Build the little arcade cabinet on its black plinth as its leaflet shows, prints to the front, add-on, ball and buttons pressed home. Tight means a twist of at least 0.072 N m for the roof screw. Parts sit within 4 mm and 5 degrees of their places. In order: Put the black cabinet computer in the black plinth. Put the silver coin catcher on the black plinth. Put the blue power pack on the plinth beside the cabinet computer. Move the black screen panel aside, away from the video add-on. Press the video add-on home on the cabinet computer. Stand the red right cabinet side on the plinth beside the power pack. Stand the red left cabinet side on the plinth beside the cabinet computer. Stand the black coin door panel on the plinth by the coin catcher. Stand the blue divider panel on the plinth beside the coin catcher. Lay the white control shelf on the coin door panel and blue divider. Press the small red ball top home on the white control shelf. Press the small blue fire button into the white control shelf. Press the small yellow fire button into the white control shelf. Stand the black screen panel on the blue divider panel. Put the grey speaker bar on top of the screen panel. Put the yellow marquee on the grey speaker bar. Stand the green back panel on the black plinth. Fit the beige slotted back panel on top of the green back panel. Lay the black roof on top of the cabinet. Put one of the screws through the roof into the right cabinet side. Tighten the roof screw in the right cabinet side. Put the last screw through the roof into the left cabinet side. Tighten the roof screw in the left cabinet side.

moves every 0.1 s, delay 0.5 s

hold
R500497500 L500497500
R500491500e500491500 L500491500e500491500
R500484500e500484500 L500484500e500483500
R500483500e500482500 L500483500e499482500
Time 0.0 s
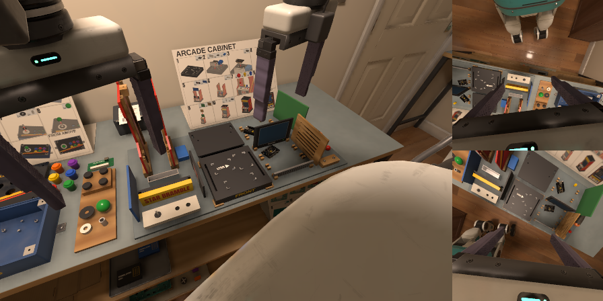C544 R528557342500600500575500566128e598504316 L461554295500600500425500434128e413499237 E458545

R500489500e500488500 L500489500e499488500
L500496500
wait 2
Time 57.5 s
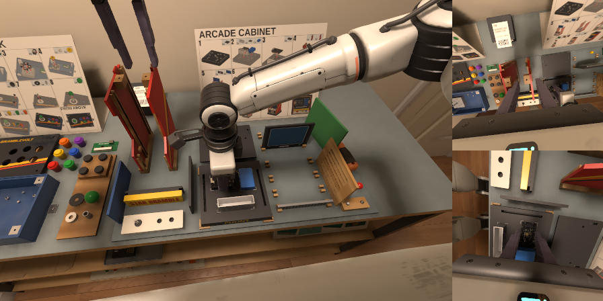C553 R497623315501600501490499600038e565526313 L455560352501600500599499511044e419501287 E492554

hold
hold
R500502500 L500512500
R500504500500500500510 L501523500
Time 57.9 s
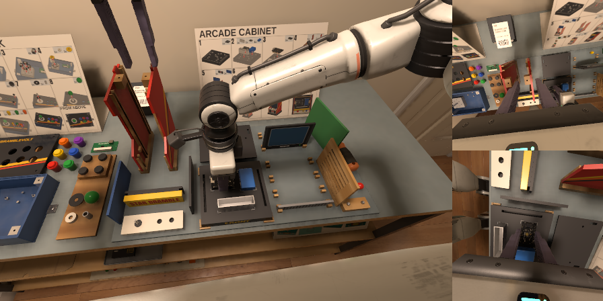C553 R497622315501600501490499600038e565525312 L455560352501600500599499511044e419501286 E492554

R500504500500500500508 L500526500
L500523500
L500516500
L500509500
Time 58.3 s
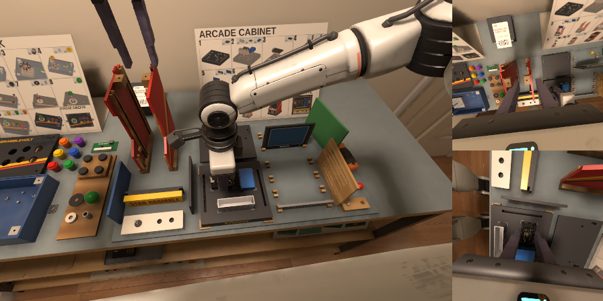C553 R497622315501600501490499600038e565525312 L455560352501600500599499511044e419501286 E492554

L500504500
hold
hold
L500499500500500500460
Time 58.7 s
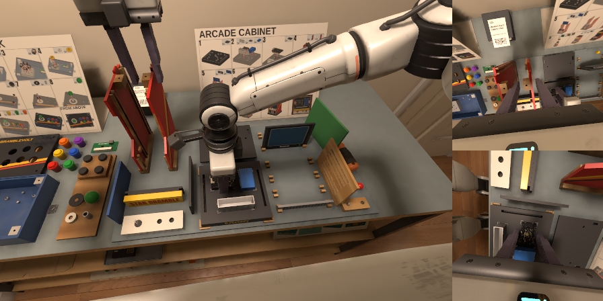C553 R497623315501600501490499600046e565525312 L455571352501600500599499511044e417505287 E492554

L500499500500500500460
L500500500500500500460
hold
hold
L500500500500500500472
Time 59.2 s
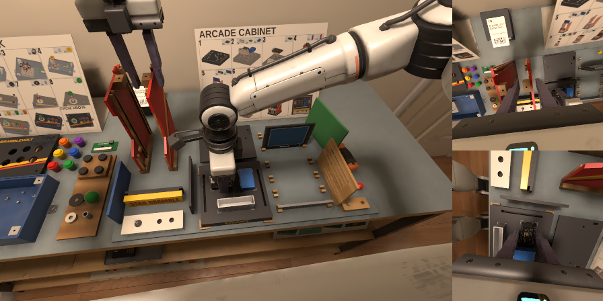C553 R497623315501600501490499600046e565525312 L455573352501600500599499511044e416506287 E492554

hold
hold
hold
hold
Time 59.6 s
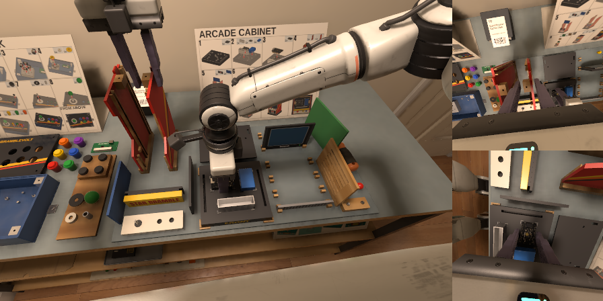C553 R497623315501600501490499600046e565525312 L455572352501600500599499511027e416506287 E492554

hold
R502479501
R505458504500502500500 L500497500
R515458513500512500500 L501479500
R527468520499523500500e526482493 L504460498
R535474526500530500500e531485491 L513455494
R538476528500531500500e533488489 L522461489
R539478529500531500500e531490488 L530471484
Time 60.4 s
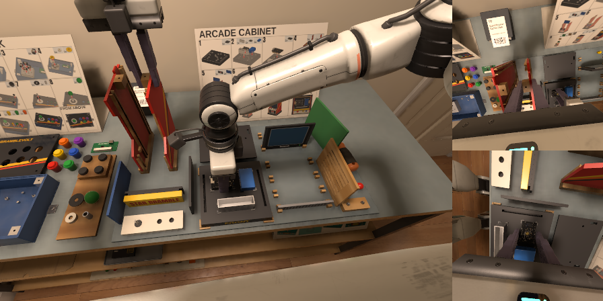C553 R498620315501600501490499600046e566523312 L455572352501600500599499511023e416506287 E492554

R538479529500531500500e527491488 L535480481
R539484530500532500500e523494489 L540491478e515487496
R539490530500532500500 L543498477
R540495530500532500500 L543501477
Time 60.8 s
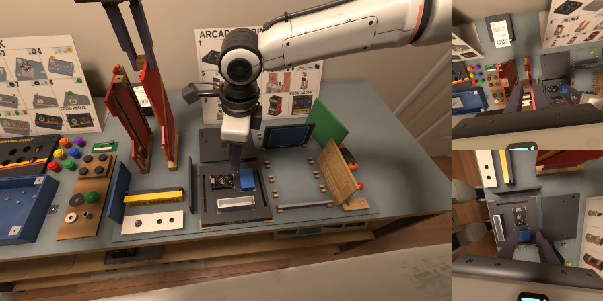C553 R508604323501600501520499598046e578515309 L457559351501600500599499511023e420500286 E492554

R541498531501533499500 L544502477
R540499531501533499500 L544502477
R538500529500531500500e508502496 L544502477
R529507522500522500500e505503498 L543502477
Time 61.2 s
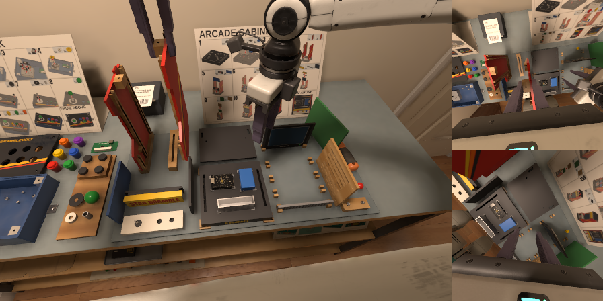C553 R525595336500600500564500577046e591511304 L473550343500600500599500511023e426494284 E492554

R517513514501513500500e503506500 L543503477
R509513507501508499500e501506501 L542506478
R505509504501505499500e500504501 L538512480
R502504502e500501500 L527519485
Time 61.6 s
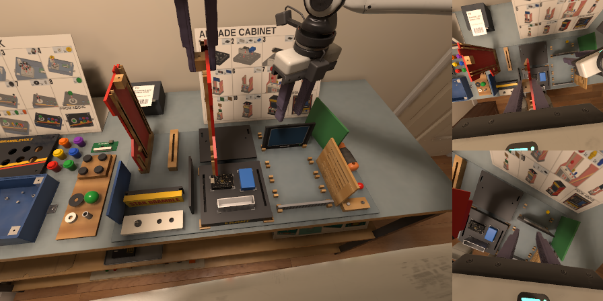C553 R543593350500600500593500537046e598513300 L492550333500600500599500511023e435491284 E492554

R501501501e500500500 L517523491
Re500499500 L510519495
L506513496
L503506498
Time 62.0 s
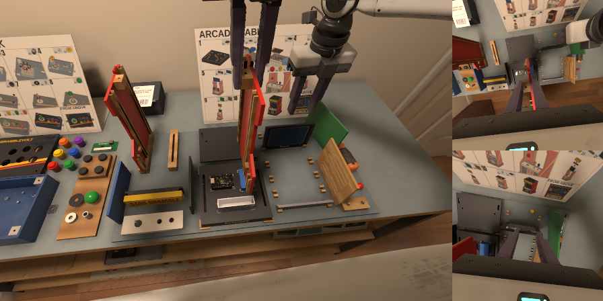C553 R552598357500600500599500512046e599515300 L511552322500600500599500511023e447490283 E492554

hold
hold
hold
hold
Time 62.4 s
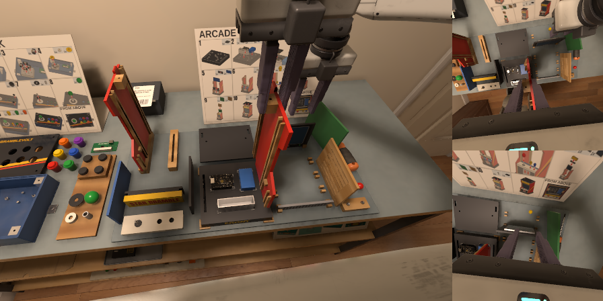C553 R553599357501600500599499510046e599515300 L520561318500600500599500511023e452493284 E492554

hold
L500500500
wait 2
L501502500
L502505500
L501508500
L500510500
L500509500
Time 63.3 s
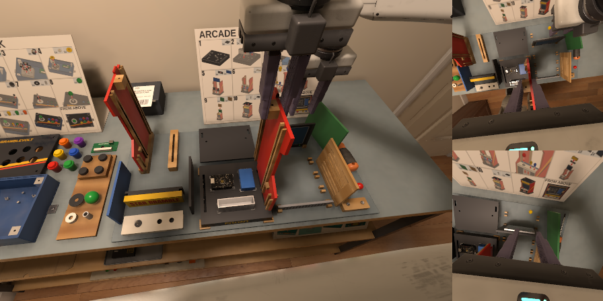C553 R553599357501600501599499510046e599515300 L521563317501600500599499511023e453493285 E492554

L500508500
hold
L500508499
hold
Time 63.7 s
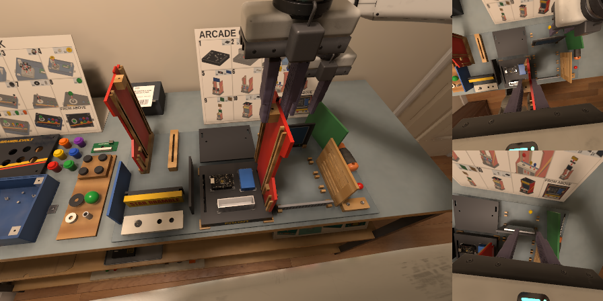C553 R552599357501600501599499510046e599515300 L521566317501600500599499511023e453494285 E492554

hold
L500498500
L500489500
L500487500
hold
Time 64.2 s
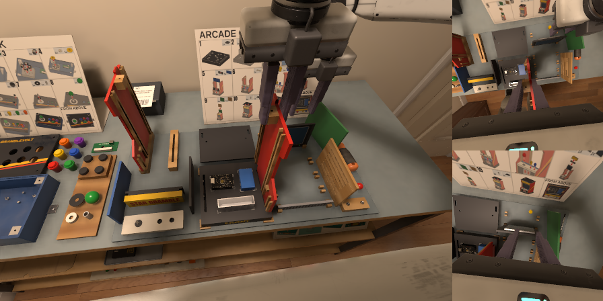C553 R553599357501600501599499510046e599516301 L521567318501600500599499511023e453495286 E492554

hold
hold
hold
hold
hold
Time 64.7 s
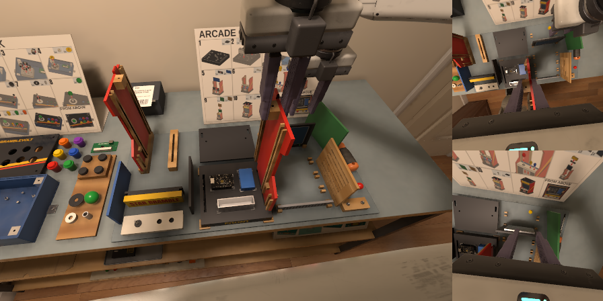C553 R552599357501600500599499511046e599515300 L521563317501600500599499511023e453494285 E492554

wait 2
L500505500
L500509499
L500509500
L500507500
L500506500
L500506500
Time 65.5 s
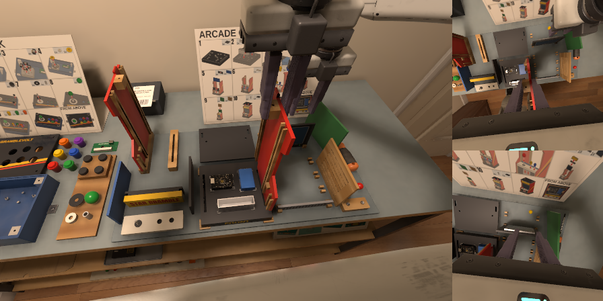C553 R553599357501600501599499510046e599515300 L521563317501600500599499511023e453494285 E492554

hold
hold
hold
L500505500
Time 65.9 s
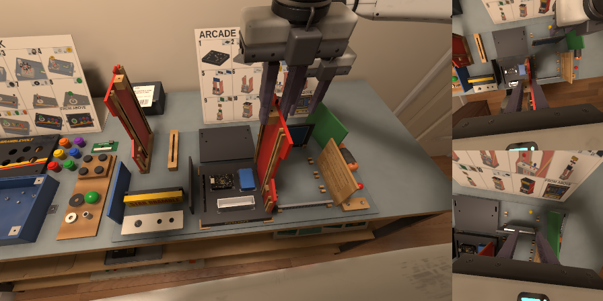C553 R553599357501600500599499510046e599515300 L521567317501600500599499511023e453495286 E492554

L500509500
L501509500
L501506500
hold
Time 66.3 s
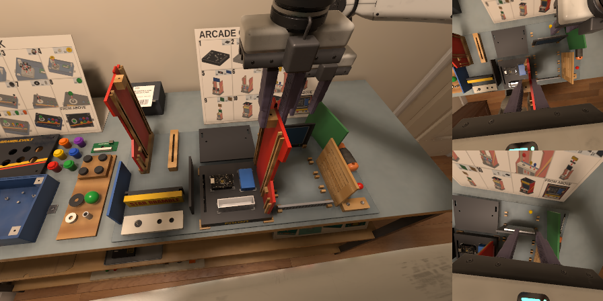C553 R553599357501600500599499510046e599515300 L521569317501600500599500511023e453496286 E492554

hold
hold
L500502500500500500510
L500502500500500500508
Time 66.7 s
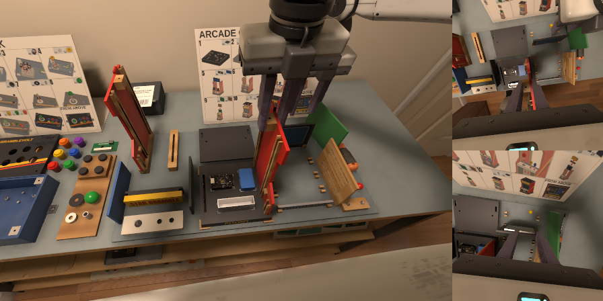C553 R553599357501600500599499510046e599515300 L521571317500600500599500511023e453497286 E492554

hold
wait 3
L499487500
L499465500
L492457503
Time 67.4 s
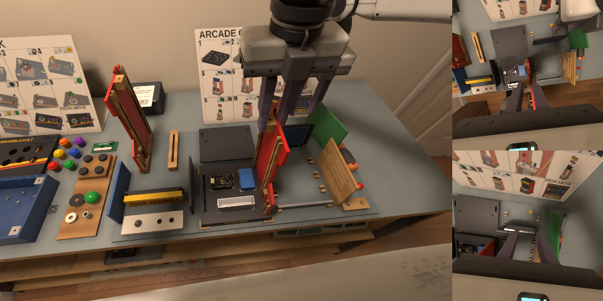C553 R553599357501600501599499510046e599515301 L521572317500600500599500511031e453497287 E492554

L480467508
L467481513
L457494517
R487501499499500500500 L451500520500500500513
